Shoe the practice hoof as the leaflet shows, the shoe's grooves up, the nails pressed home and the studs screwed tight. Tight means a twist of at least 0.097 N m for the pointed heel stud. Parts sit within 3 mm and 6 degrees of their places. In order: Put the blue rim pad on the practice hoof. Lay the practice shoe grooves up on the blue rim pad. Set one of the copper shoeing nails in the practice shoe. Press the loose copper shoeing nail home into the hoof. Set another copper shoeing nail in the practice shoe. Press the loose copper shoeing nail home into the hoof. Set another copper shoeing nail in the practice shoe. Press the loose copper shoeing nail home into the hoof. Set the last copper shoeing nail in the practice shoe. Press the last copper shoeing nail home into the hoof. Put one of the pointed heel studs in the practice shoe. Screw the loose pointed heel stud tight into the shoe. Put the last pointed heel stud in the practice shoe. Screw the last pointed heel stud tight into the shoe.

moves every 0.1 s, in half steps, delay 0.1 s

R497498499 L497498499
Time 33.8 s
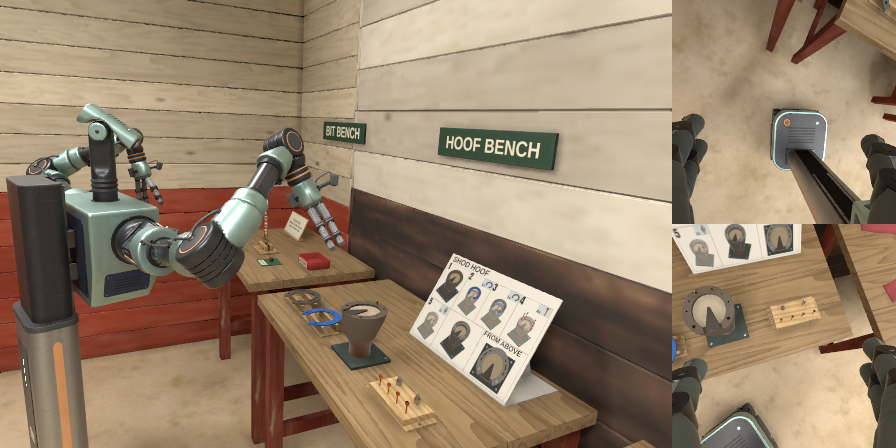C513 R498571507548588499520488403126t500425646i512574647m488574647e444567449 L333583651526596501570482431126t500575645i512426647m488426647e247561640

R497496499e500498500 L497496499e500498500
R499488498e501492502 L497488499e500490500
R499478498e503482501 L499478498e500480500
R499466498e500468500 L499468498e500468500
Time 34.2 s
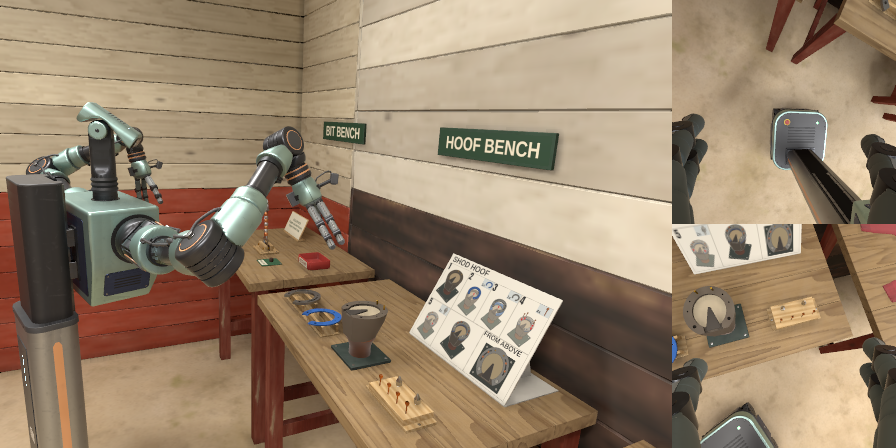C513 R498570507548588499520488403126t500425646i512574647m488574647e444566449 L333581651526597501570482431126t500575645i512426647m488426647e247560640

R497456499e496454497 L499458498e498456496
R497448499e485432494 L499448498e497436486
R497442499e472412490 L499442498e493416470
R497442499e477420492 L497444499e495424473
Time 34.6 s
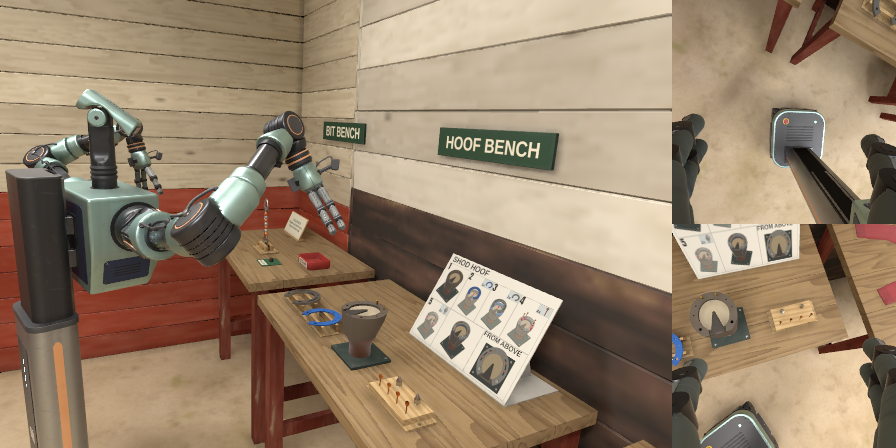C513 R498561507548588499520488403126t500425646i512574647m488574647e443556448 L333572651526597501570482431126t500575645i512426647m488426647e246551638

R496448497e492442498 L496448497e497444490
R497454499e502458499 L499454498e500458500
R501458502e505468502 L500460500e501466506
R500456500e503460501 L500456500e500460504
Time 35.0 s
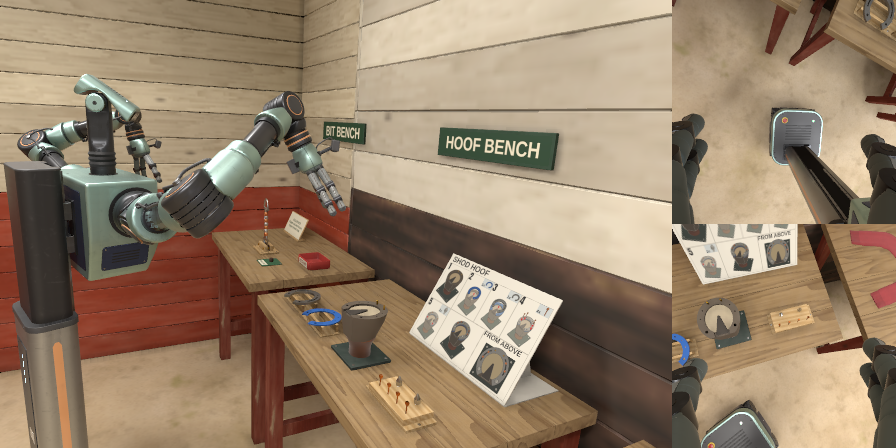C513 R498550507548588499520488403126t500425646i512574647m488574647e440543447 L333562651526596501570482431126t500575645i512426647m488426647e246537635

R497454499e500456500 L499456498e500456500
R496454497e503458501 L497456499e501458502
R496454497e503458501 L496456497e501458502
R497454499e500454500 L499452498e499454498
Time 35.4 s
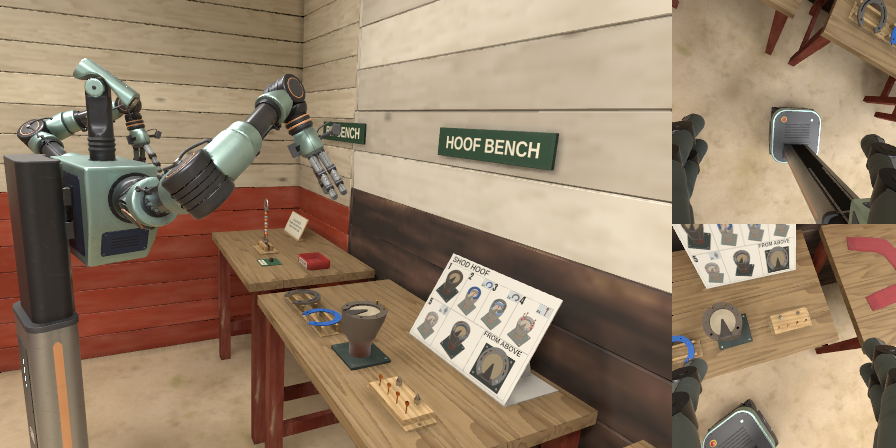C513 R498541507548588499520488403126t500425646i512574647m488574647e440534447 L333553651526597501570482431126t500575645i512426647m488426647e246529635

R499452498e497450499 L499452498e500450496
R499456498e503462501 L497456499e500462504
R497458499e503462501 L497458499e500464504
R498458501e503460501 L499458498e501460502
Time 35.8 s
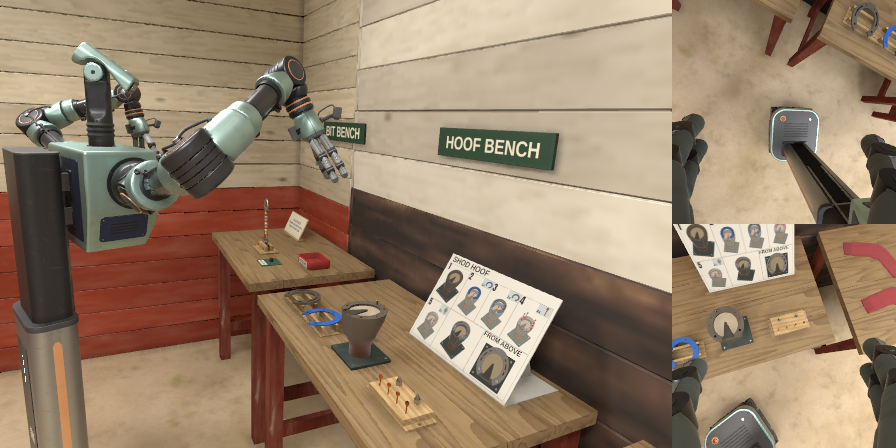C513 R498532507548588499520488403126t500425646i512574647m488574647e440525447 L333544650526597501570482431126t500575645i512426647m488426647e246520635

R497452499e497452499 L499454498e499452498
R497454499e503458501 L497454499e501458502
R498452496e500454500 L497452499e499454498
R499454498e503460501 L497454499e501458502
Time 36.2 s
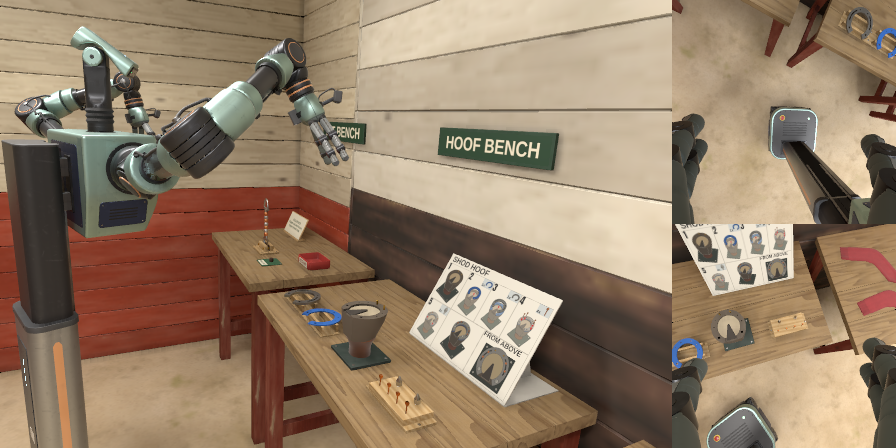C513 R498523507548588499520488403126t500425646i512574647m488574647e440516447 L333535651526597501570482431126t500575645i512426647m488426647e246511636

R497456499e505464502 L499458498e502464508
R497462499e523488508 L499464498e505486527
R497472499e529504511 L499472498e507502530
R498484501e517504507 L498484501e505502518
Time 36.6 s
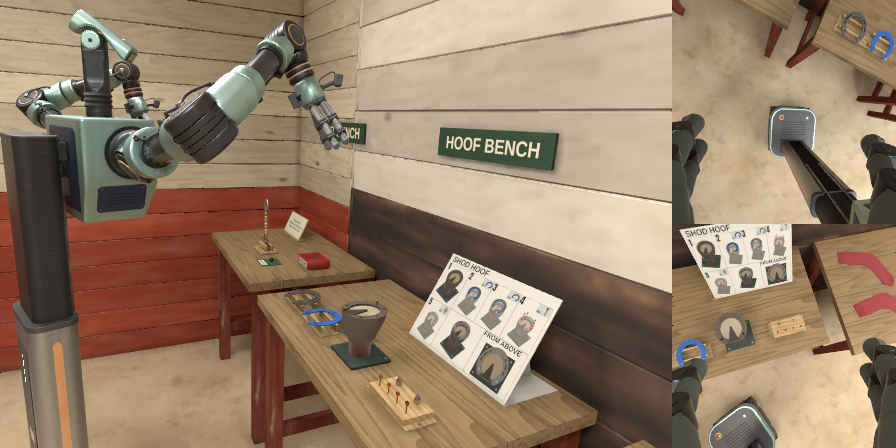C513 R498515506548588500520489403126t500425646i512574647m488574647e442509448 L333527650526596501570482431126t500575645i512426647m488426647e246504638

R500494500
hold
L495496496
hold
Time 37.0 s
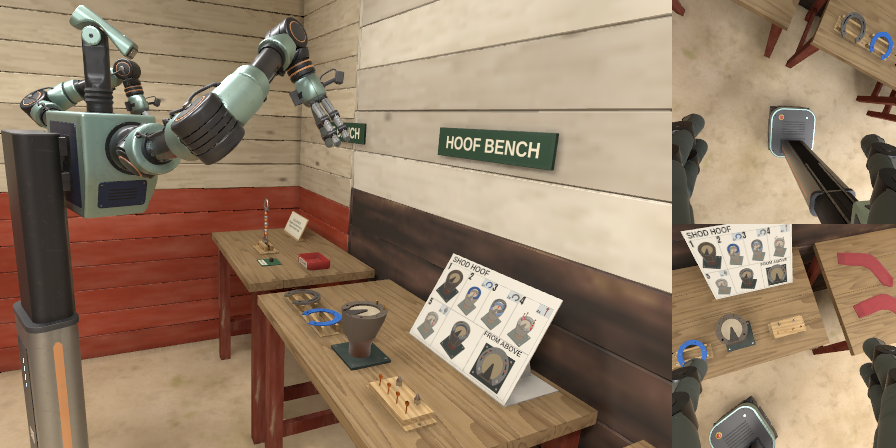C513 R499514507548588499520488403126t500425646i512574647m488574647e444510449 L333526651526597501570482431126t500575645i512426647m488426647e247505640

hold
B500499498
B501495491
B502489480
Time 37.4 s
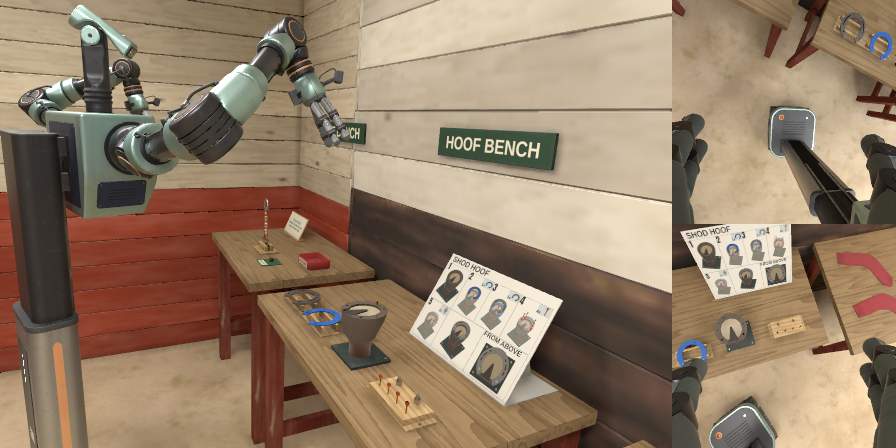C513 R498514505548588499519488403126t500425646i512574647m488574647e444510448 L334526651526596501570482431126t500575645i512426647m488426647e248503640

B503483467
B503477456
B504471444
B504465435
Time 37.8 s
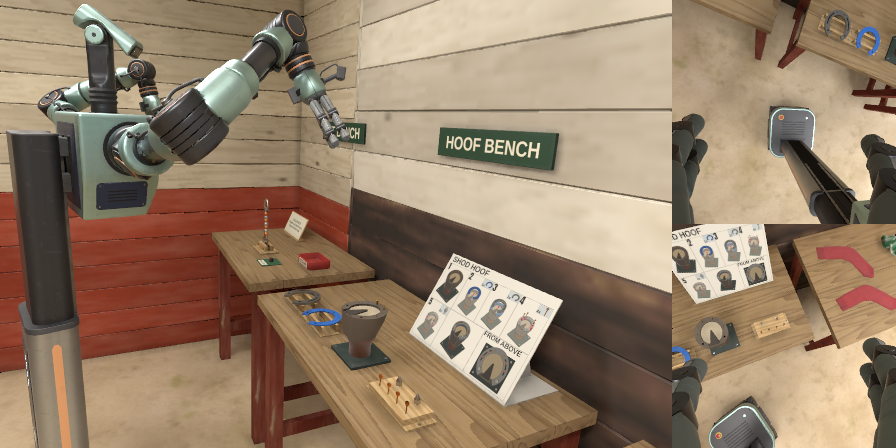C513 R500514486547588494510488401126t500425646i512574647m488574647e441510436 L351526647526596498563481424126t500575645i512426647m488426647e261504643

B504462429
B504459422
B505459420
B505458418
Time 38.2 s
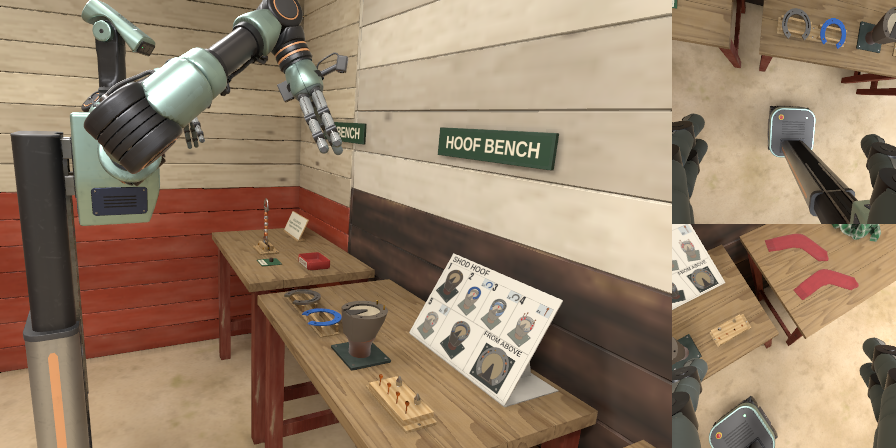C513 R499514442545588485489488401126t500425646i512574647m488574647e431510407 L386526630525597493546482413126t500575645i512426647m488426647e295504646

B504457418
B504458421
B504460424
B504465433
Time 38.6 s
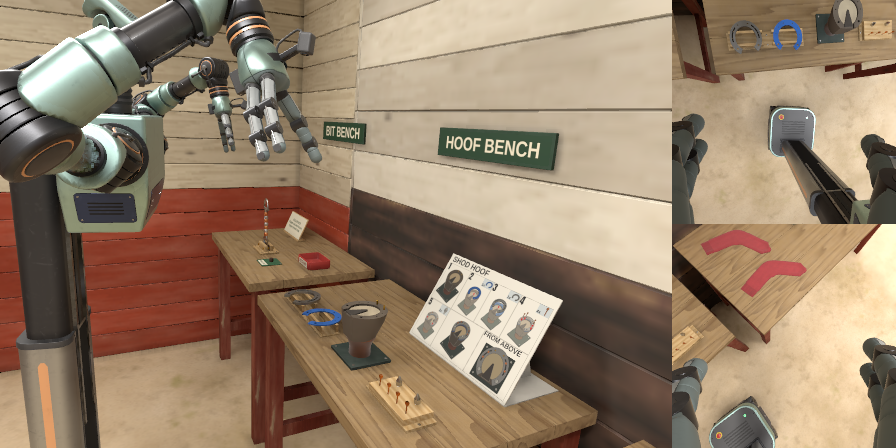C513 R485514396540588475467488406126t500425646i512574647m488574647e411510378 L419526605523597487525482405126t500575645i512426647m488426647e334504641

B504469440
B504474449
B503480461
B502486472
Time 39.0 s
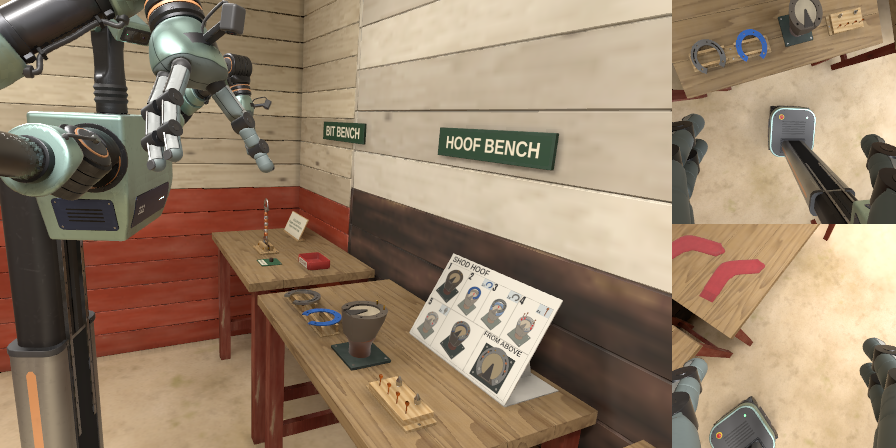C513 R470514365536588469452489413126t500425646i512574647m488574647e393510359 L438526582521597484509482402126t500575645i512426647m488426647e363504632

B501493486
hold
hold
hold
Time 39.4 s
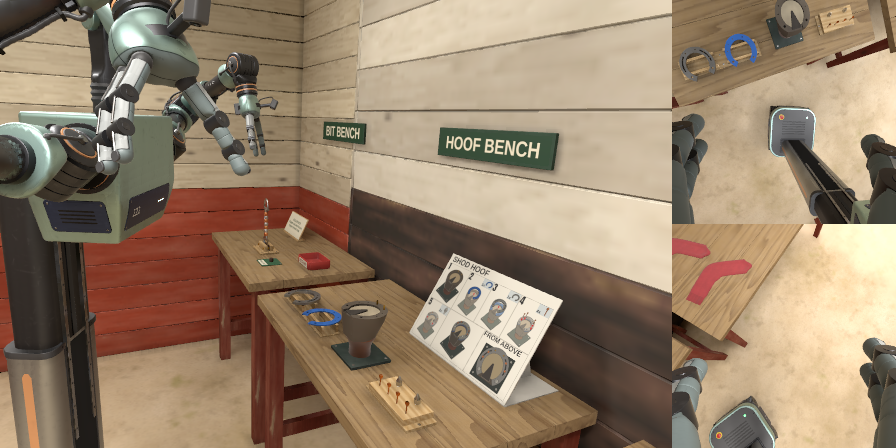C513 R465514359535588467449489415126t500425646i512574647m488574647e386510354 L442526577520597483505482402126t500575645i512426647m488426647e371504628

hold
hold
hold
hold
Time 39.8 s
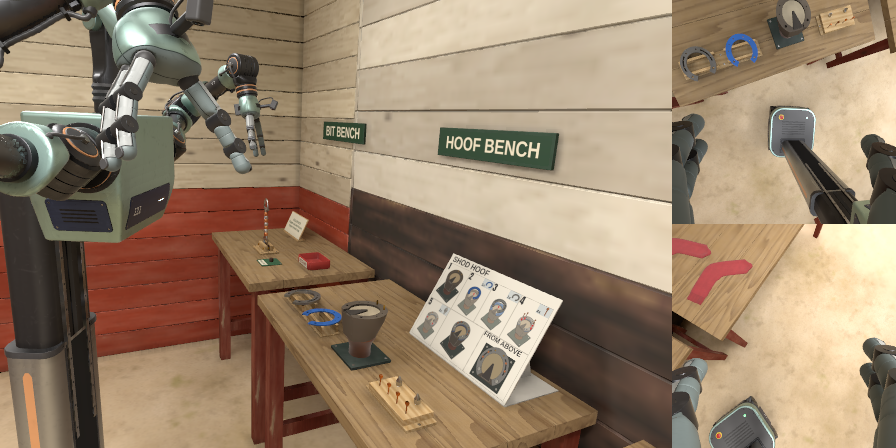C513 R465514360535588467449488415126t500425646i512574647m488574647e386510354 L442526578520597483505482402126t500575645i512426647m488426647e371503628

hold
hold
hold
hold
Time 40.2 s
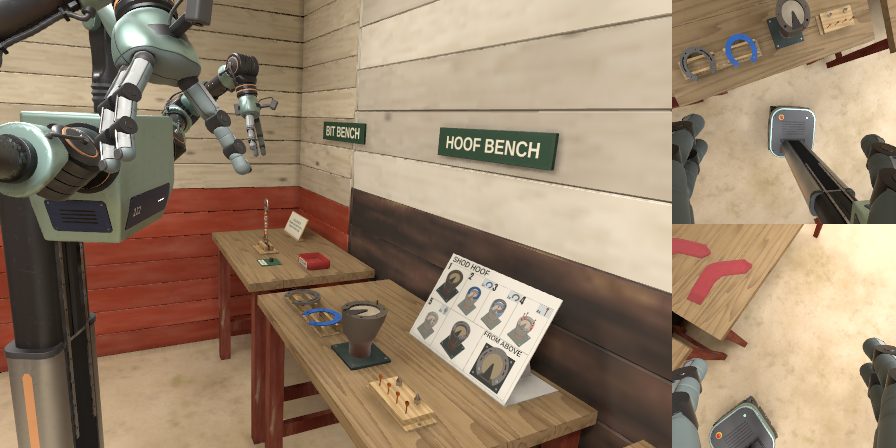C513 R465514360535588467449488415126t500425646i512574647m488574647e386510354 L442526578520597483505482402126t500575645i512426647m488426647e371503628

L501498497497498499500
L506496494495494498500
L511496492492488498500
L514494488488484495500
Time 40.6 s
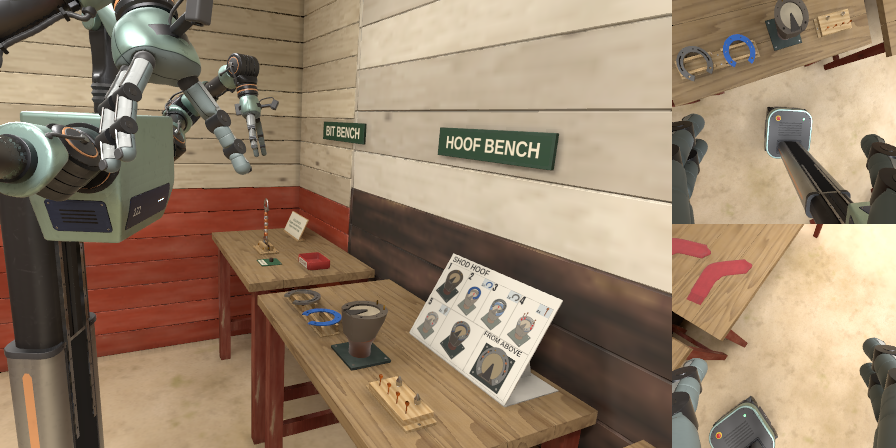C513 R465514360535588467449488415126t500425646i512574647m488574647e386510354 L443526577522596481509479403126t500575645i512426647m488426647e370503628

L519492485485480494500
L527490483483476493500
L532486480478470494500
L535482476473468492500
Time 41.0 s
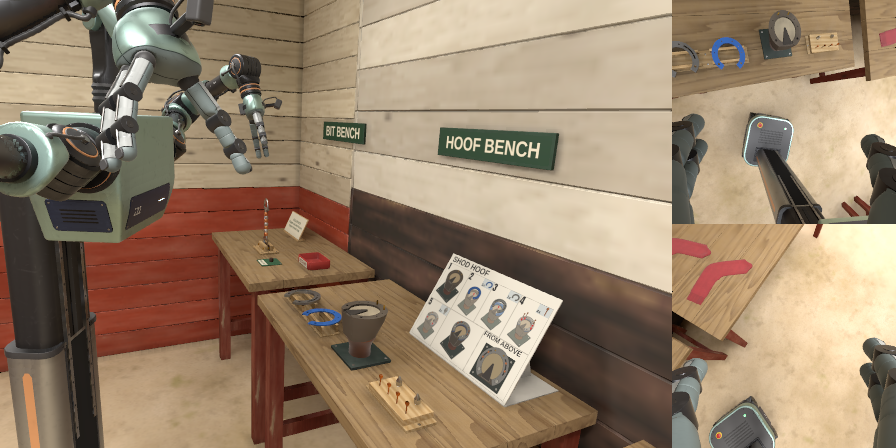C513 R466514360535588467449488415126t500425646i512574647m488574647e386510354 L448524574528593475522469408126t500575645i512426647m488426647e370502628

L540480473468464492500
L546476475465462494500
L550472475460458494500
L550466475458456494500
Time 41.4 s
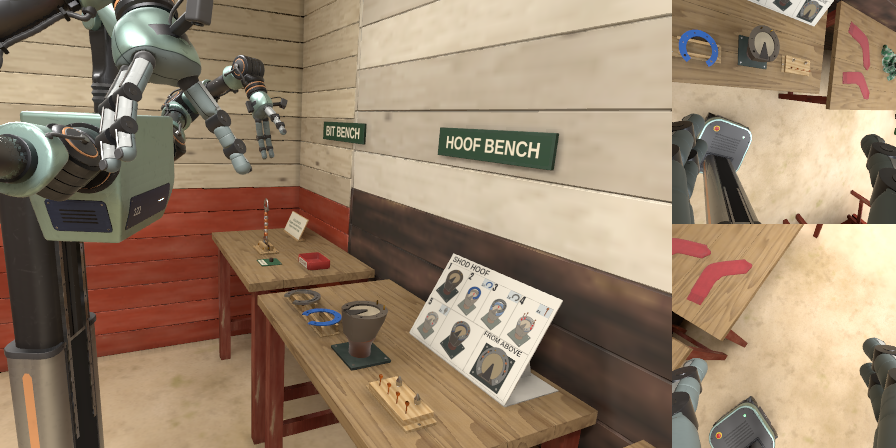C513 R466514360535588467449488415126t500425646i512574647m488574647e386510354 L457520568540584464542448425126t500575645i512426647m488426647e370501627

L555460475451454495500
L559456479448452497500
L558452482443454497500
L560446485439454497500
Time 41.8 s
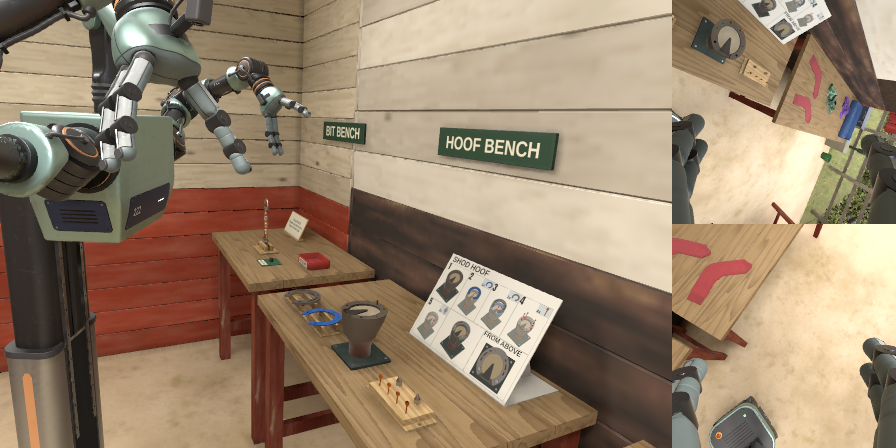C513 R465514360535588467449488415126t500425646i512574647m488574647e386510354 L470512563556568453559427464126t500575645i512426647m488426647e371498626

L560440490436456499500
L559438495432458501500
L555434500429460500500
L553430505426462497500
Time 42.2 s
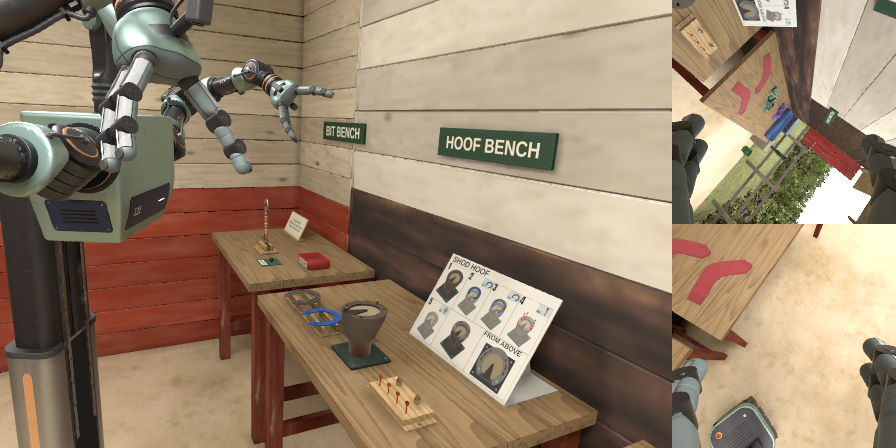C513 R465514360535588467449488415126t500425646i512574647m488574647e386510354 L483500561572545447562423519126t500575645i512426647m488426647e371495625

L551426513422466499500
L546424518419470499500
L542422523418474497500
L535424526420480496500
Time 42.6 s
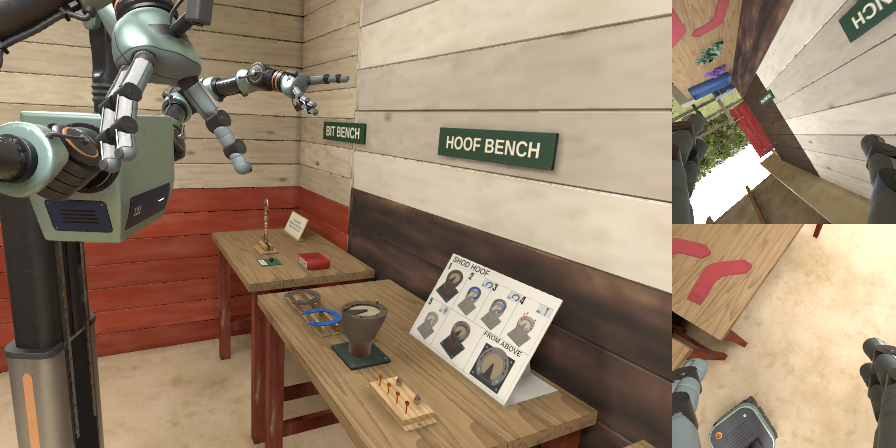C513 R466514360535588467449488415126t500425646i512574647m488574647e386510354 L495482565586511450549453573126t500575645i512426647m488426647e373492624

L529426532419484494500
Re500500500 L525426537421488493500
L518428540422492490500
L511432542427498488500
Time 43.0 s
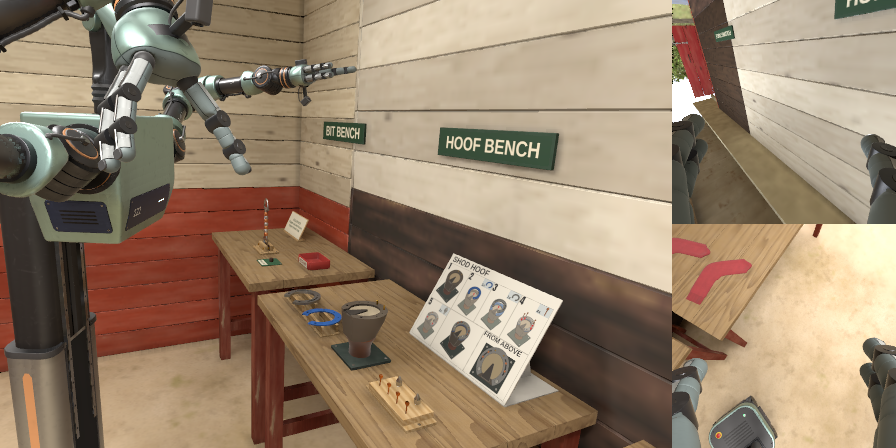C513 R465514360535588467449488415126t500425646i512574647m488574647e385509354 L500469571590485459541493591126t500575645i512426647m488426647e374490623

L508438544427502488500
L501442543431504486500
L494446542436506483500
L489450542442510482500
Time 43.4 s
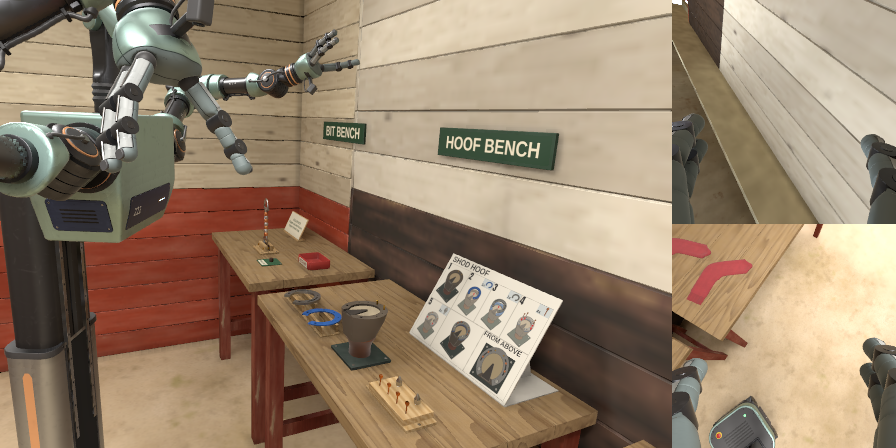C513 R466514360534588467449488415126t500425646i512574647m488574647e387510354 L502456580587459472543534583126t500575645i512426647m488426647e376487622

L487454539446512481500
L484460538449512482500
L483464536454512482500
L482470533460514481500
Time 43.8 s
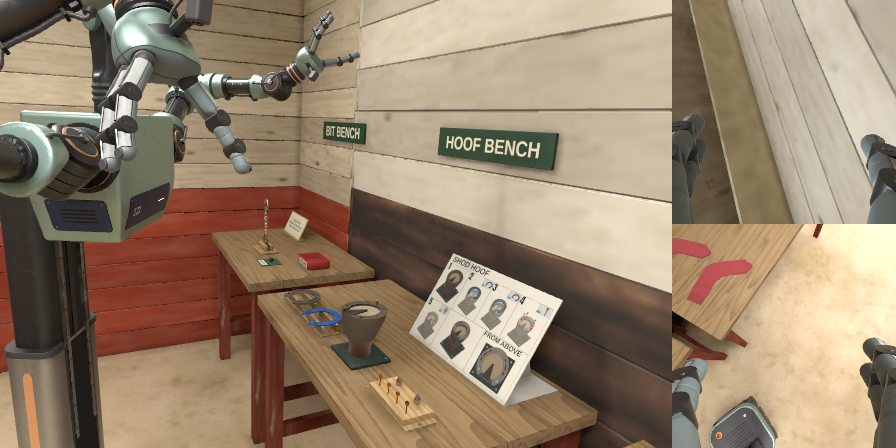C513 R465514360535588467449488415126t500425646i512574647m488574647e387510354 L500446588578440484555556562126t500575645i512426647m488426647e378485621

L482474530465514483500
L480478527468512483500
L483480523473512485500
L483484519479510486500
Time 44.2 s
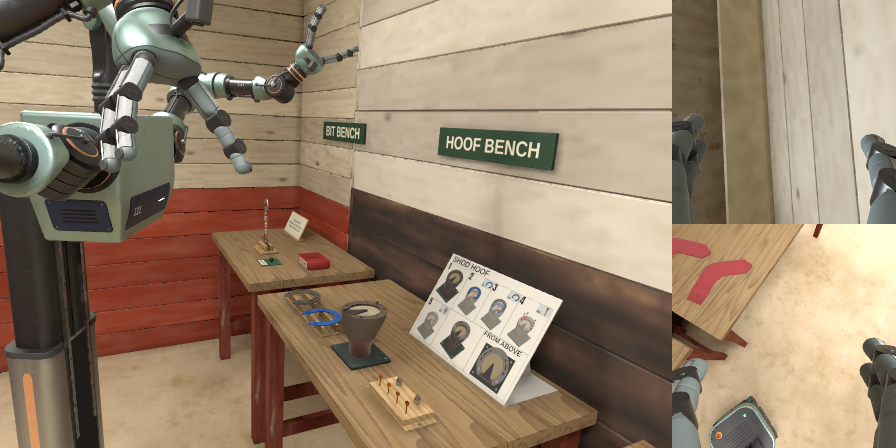C513 R466514360535588467449488415126t500425646i512574647m488574647e387510354 L496441594569428494567561542126t500575645i512426647m488426647e379484620

L485486515483508489500
L488490511486506492500
L490494508492504493500
L492496507
